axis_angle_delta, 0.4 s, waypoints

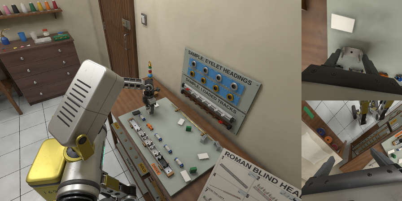R 270 -300 315, 0 0 -100, 0 100 0, 110. L 336 515 48, 0 0 -100, 39 -92 0, 67. Base. Camera 259 -367 862, 8 77 -64, 99 -11 -1

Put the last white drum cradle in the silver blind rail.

left position: 0.0 0.0 0.0; rotation: 0.67 0.75 0.01 0.3; gripper: 5.0
base: 0.0 0.0 0.0
